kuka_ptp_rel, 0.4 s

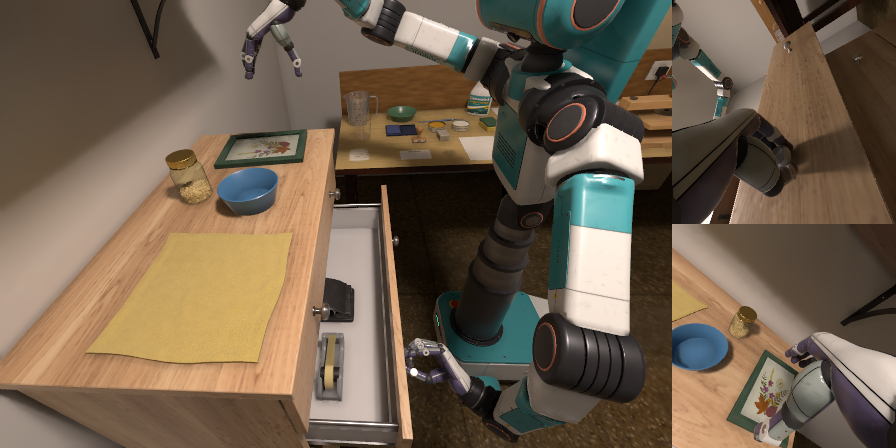R joints 115 20 -72 77 71 -97 53, 625 -34 618, 0 0 -100, 100 0 0, 93, tips 15 -10 122, 21 103 119, 4 105 123, -13 105 119, -28 101 98. L joints 33 59 -117 72 68 96 -76, 336 350 65, 100 -1 -5, -1 91 -42, 16, tips 16 -32 121, 23 -64 123, 3 -63 123, -12 -58 120, -28 -60 108. Torso joints 313. Camera 422 695 796, 10 -75 -65, -99 -6 -8

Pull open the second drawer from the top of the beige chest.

R: PTP_REL {A1 0.00, A2 -0.01, A3 0.02, A4 0.10, A5 0.02, A6 -0.04, A7 0.07}
L: PTP_REL {A1 -11.84, A2 1.56, A3 3.56, A4 1.67, A5 -4.83, A6 6.25, A7 -6.04}
L: GRIP(1.2)
